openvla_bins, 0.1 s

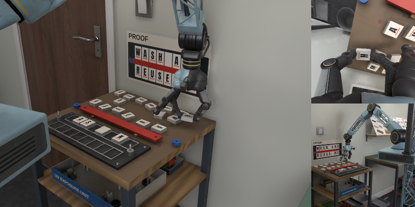R 118 39 1109, -1 92 39, -92 -17 36, 38, tips 0 -31 176, 30 111 168, 0 30 177, -30 112 168. Base. Camera 524, 2 -92 -40

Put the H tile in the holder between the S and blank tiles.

111 126 124 128 152 138 39 128 128 128 128 126 129 128 128 128 128 127 129 128 128 128
